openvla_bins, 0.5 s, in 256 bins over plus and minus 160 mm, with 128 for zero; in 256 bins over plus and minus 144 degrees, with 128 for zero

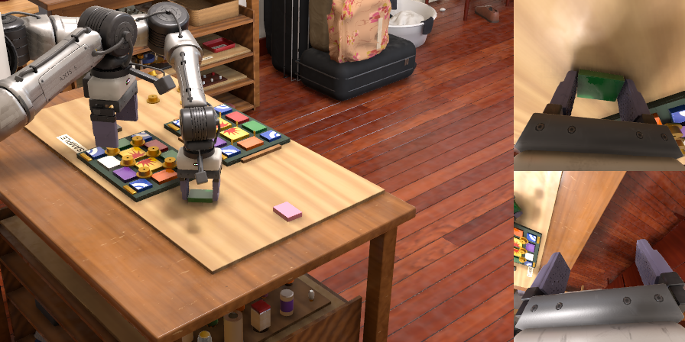R -242 -77 1428, 1 87 49, -19 48 -85, 94. L -128 48 1879, 1 87 49, -100 -3 7, 59. Base. Camera 991, -1 -87 -49

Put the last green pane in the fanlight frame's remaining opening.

128 128 128 128 128 128 255 128 119 124 128 128 128 128 128 128 128
